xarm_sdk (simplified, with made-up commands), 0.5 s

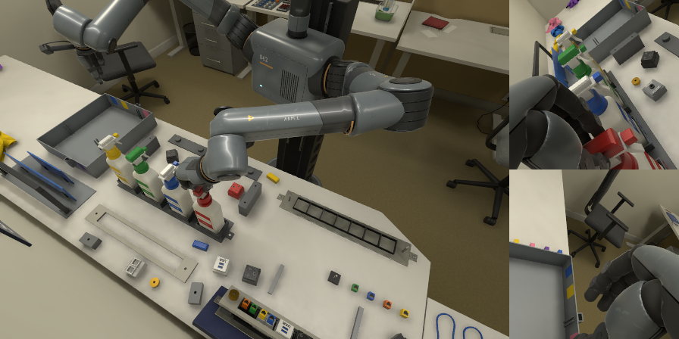R 548 -445 318, 0 -1 -100, -31 -95 1, 36, tips 17 21 124, 26 73 125, 6 73 125, -13 40 66. L 582 113 249, 0 -4 -100, -26 97 -4, 14, tips 15 -31 123, 25 -61 125, 6 -62 124, -14 -43 57. Base. Camera 755 463 794, -45 -41 -79, -67 74 0
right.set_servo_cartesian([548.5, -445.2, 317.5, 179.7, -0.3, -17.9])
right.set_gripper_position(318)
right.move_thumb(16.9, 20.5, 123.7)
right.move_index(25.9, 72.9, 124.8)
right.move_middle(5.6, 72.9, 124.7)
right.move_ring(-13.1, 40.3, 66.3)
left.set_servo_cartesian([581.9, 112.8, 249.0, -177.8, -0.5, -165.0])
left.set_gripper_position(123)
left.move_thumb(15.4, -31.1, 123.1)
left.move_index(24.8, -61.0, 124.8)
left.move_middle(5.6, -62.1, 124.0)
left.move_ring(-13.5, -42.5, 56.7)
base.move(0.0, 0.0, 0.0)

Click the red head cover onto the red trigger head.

right.set_servo_cartesian([550.7, -444.0, 317.1, 179.6, -0.3, -18.0])
right.set_gripper_position(316)
right.move_thumb(17.0, 20.8, 123.7)
right.move_index(25.7, 72.7, 124.8)
right.move_ring(-13.2, 40.3, 66.4)
left.set_servo_cartesian([582.9, 114.2, 256.8, -177.9, -0.8, -165.1])
left.set_gripper_position(0)
left.move_thumb(22.9, -72.4, 101.9)
left.move_index(22.8, -37.0, 114.7)
left.move_middle(5.6, -42.7, 114.7)
left.move_ring(-13.3, -41.8, 57.5)
